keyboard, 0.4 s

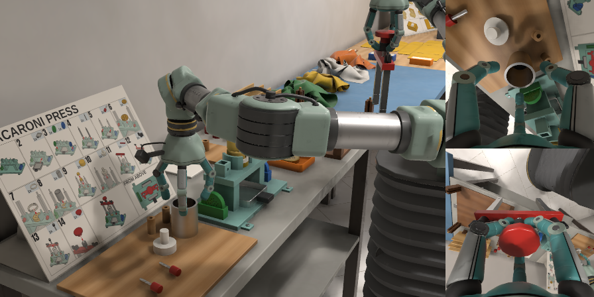R 417 283 1436, 0 100 0, -60 0 -80, 20, tips 0 -19 146, 16 8 145, -16 8 145. L -81 531 1057, 0 100 0, -87 0 50, 77, tips 0 47 147, 40 -23 147, -40 -23 147. Base. Camera 620, 0 37 93, 100 0 0

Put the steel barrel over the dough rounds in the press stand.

R> z14 L> f15 x1
